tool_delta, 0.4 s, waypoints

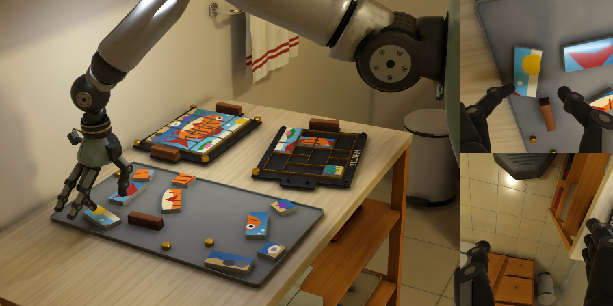R 490 575 1383, 0 100 0, -97 0 25, 126, tips 0 -75 145, 23 74 147, 0 74 147, -23 74 147. L -300 724 1270, 1 100 -2, 71 1 70, 58, tips 0 39 145, 23 -103 129, 0 -37 146, -23 -102 130. Base. Camera 1632, -3 45 89, 100 6 0

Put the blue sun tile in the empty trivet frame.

R500500500 L504486509501501502501i500501500m500500500r500500500
